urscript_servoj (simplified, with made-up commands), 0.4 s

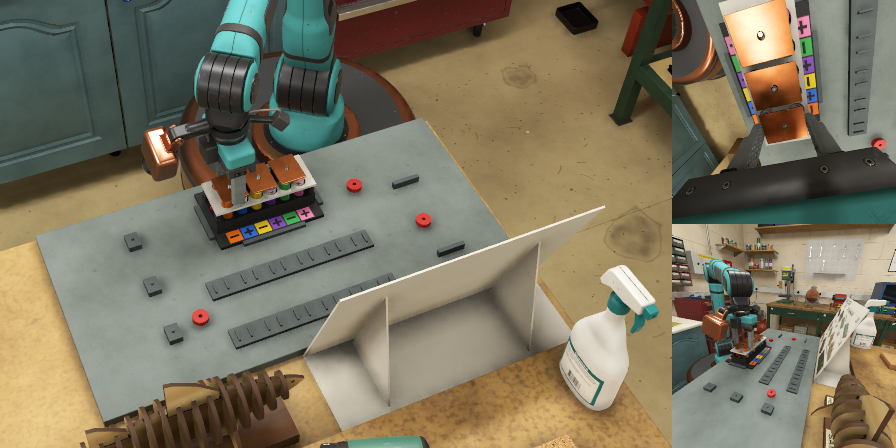R joints 27 2 97 0 80 52, 613 -282 102, 0 -1 -100, 98 19 0, 58. Base. Camera 1774 -478 1411, -61 20 -77, 26 96 5
servoj([0.4700, 0.0383, 1.6946, -0.0046, 1.4033, 0.9082])
rq_move(121)
set_base([0.000, 0.000, 0.0000])

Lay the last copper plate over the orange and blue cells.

servoj([0.4714, 0.0398, 1.6972, -0.0044, 1.4007, 0.9068])
rq_move(86)
set_base([0.000, 0.000, 0.0001])
